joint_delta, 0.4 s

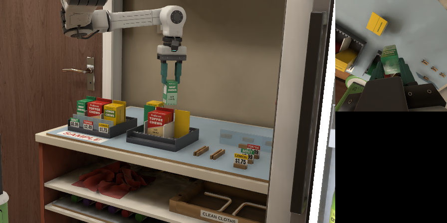R joints -50 73 84 92 -73 -96 -86, 820 16 194, 1 0 -100, 72 -70 0, 39. Torso joints 559. Base. Camera -579 -747 436, 85 47 -22, 49 -87 4

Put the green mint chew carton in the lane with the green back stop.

R430507510644475470601498 B500500500
